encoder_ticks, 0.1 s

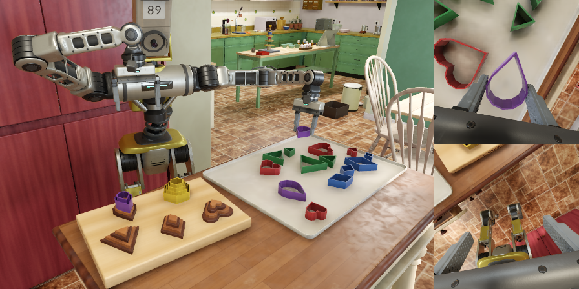R joints 127 36 -90 112 -54 98 -102, 325 -106 252, 0 0 -100, 0 -100 0, 110. L joints 117 103 -106 95 94 -97 -65, 308 540 75, 9 -15 -98, -86 -51 0, 58. Torso joints 401. Base. Camera 1329 -246 546, -85 34 -40, 37 93 1
3492,2456,1022,3317,1434,3168,892,110,3380,3218,840,3133,3122,950,1306,58,401,0,0,2048

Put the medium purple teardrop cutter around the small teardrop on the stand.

3492,2456,1022,3317,1434,3168,892,110,3375,3177,858,3197,3136,962,1511,54,401,0,0,2048
